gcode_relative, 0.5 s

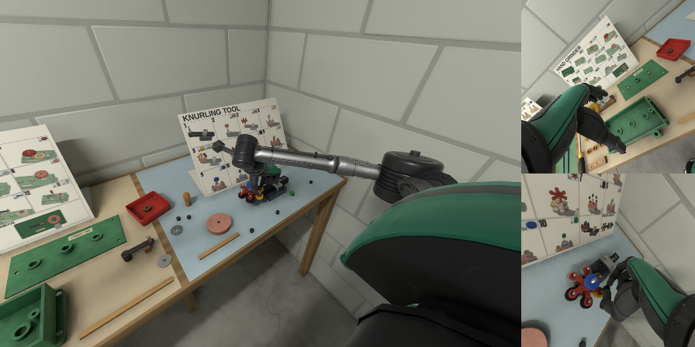R 470 -363 940, -1 0 -100, 35 -94 0, 2, tips 18 34 106, 18 57 108, 6 45 64, -10 42 58, -22 41 52. L 439 264 1102, 0 0 -100, -100 0 0, 96, tips 15 12 123, 21 -106 124, 4 -106 125, -13 -107 122, -28 -104 102. Base. Head -38 34. Camera 101 -54 1370, 61 -50 -61, -61 -79 4

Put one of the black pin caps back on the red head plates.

T1 G91 G1 X-2.1 Y1.3 Z-13.2 A0.0 B0.0 C0.0 S0.0
